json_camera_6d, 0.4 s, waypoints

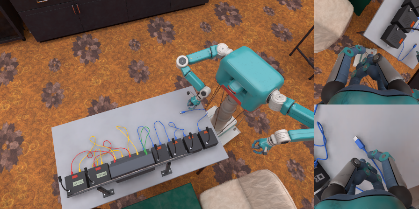R 266 18 1799, -48 53 69, 82 -1 57, 0, tips 0 18 95, 11 0 123, 0 -16 67, -12 0 123. L 630 289 1404, -42 49 77, -89 -5 -45, 0, tips 0 -18 95, 12 0 123, 0 16 67, -11 0 123. Base. Camera 1659, 1 -47 -88
{"right": {"position": [0.266, 0.018, 1.799], "rotation": [-0.311, -0.845, 0.436, 0.819, -0.006, 0.574], "gripper": 0.000, "thumb": [0.000, 0.018, 0.095], "index": [0.011, 0.000, 0.123], "middle": [0.000, -0.016, 0.067], "ring": [-0.012, 0.000, 0.123]}, "left": {"position": [0.630, 0.289, 1.404], "rotation": [0.182, 0.873, -0.453, -0.890, -0.049, -0.453], "gripper": 0.000, "thumb": [0.000, -0.018, 0.095], "index": [0.012, 0.000, 0.123], "middle": [0.000, 0.016, 0.067], "ring": [-0.011, 0.000, 0.123]}, "base": [0.000, 0.000, 0.000]}

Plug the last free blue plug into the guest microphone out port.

{"right": {"position": [0.251, 0.041, 1.817], "rotation": [-0.303, -0.842, 0.446, 0.820, 0.008, 0.572], "gripper": 0.000, "thumb": [0.000, 0.023, 0.085], "index": [0.011, 0.000, 0.123], "middle": [0.000, -0.016, 0.075], "ring": [-0.012, 0.000, 0.122]}, "left": {"position": [0.630, 0.289, 1.404], "rotation": [0.183, 0.873, -0.453, -0.890, -0.049, -0.453], "gripper": 0.000, "thumb": [0.000, -0.023, 0.085], "index": [0.012, 0.000, 0.123], "middle": [0.000, 0.016, 0.075], "ring": [-0.012, 0.000, 0.123]}, "base": [0.000, 0.000, 0.000]}
